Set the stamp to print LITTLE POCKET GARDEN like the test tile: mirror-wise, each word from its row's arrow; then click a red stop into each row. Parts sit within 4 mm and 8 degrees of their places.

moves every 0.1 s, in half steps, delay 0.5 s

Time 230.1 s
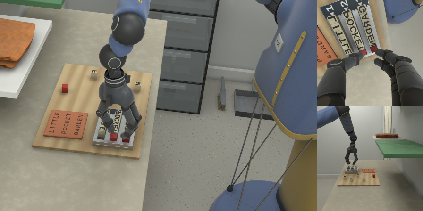C537 R498765565512599500589489456030t500470679i515523678m485522678e513637665

R420498603501566517500e496510589
R419498605499566516500e496514587
R419498605497564516500e499518585
R417498604497564518500e501520584
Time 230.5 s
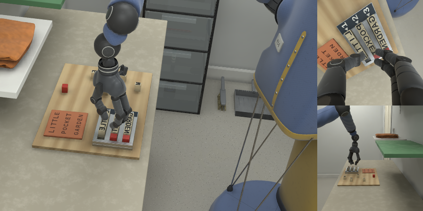C537 R488764576506600499576494435025t500475677i515523678m485522678e512636675

R419502605495566517500e501524584
R422506603492564519500e502528580
R427512595493558517500e501532571
R438514579491548514500e501532559
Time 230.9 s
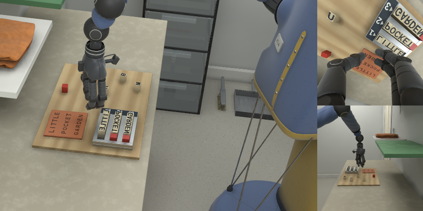C537 R470764599494600499538501407025t500475677i515523678m485522678e511638694

R456512555495534511500
R475510534498522508500
R490504513498510506500
hold
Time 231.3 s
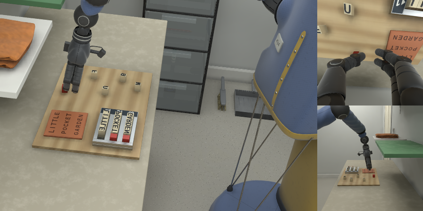C537 R453765621482598499491498400025t500475677i515523678m485522678e512642712

hold
hold
R504506499502502501500
R506514502503504499500
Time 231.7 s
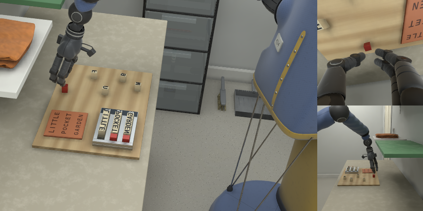C537 R444768632476597500469493405025t500475677i515523678m485522678e512646721

R506524502503504499500
R504526501
R502522501
R502514501
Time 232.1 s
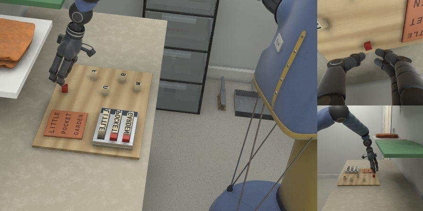C537 R443768632475597500468492405025t500476677i515523678m485522678e512647723

R503506499
hold
hold
hold
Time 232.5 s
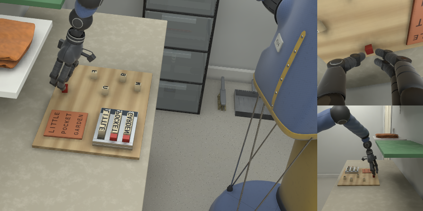C537 R444774633476597502466493406025t500476677i515523678m485522678e511649721

Rt500505500i500495500m500496500
hold
Rt500505500i500495500m500496500
Rt500501500i500498500m500499500
R503498499t500503498i500496498m500498499
Rt500506497i500494497m500496498
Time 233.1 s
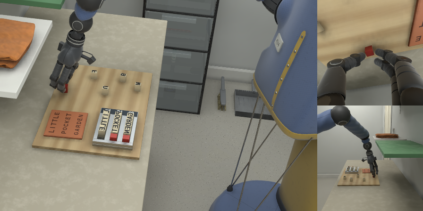C537 R444775633476597502466493406025t500476677i515523678m485522678e510651721

R503488499t500507497
R503472499i500494498m500497499e505486497
R504452495
R507438490501496498500t500505499i500493498
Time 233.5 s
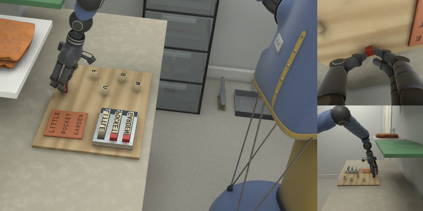C537 R444775633476597502466493406017t500480677i515519679m485519678e510651721

R517442474501484496500
R528464450502470492500e500480473
R540484425502456488500e494488458
R551492403500442485500e489494446
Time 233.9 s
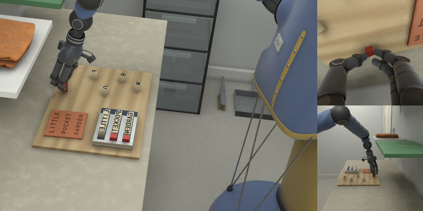C537 R444773633476597502466493406013t500482675i515519678m485515676e511649721

R559496393498434485500e488498444
R562496389496430486500i500491497m500499500e488500444
R564498390492430487500e487506446
R564498388489430488500e487510446
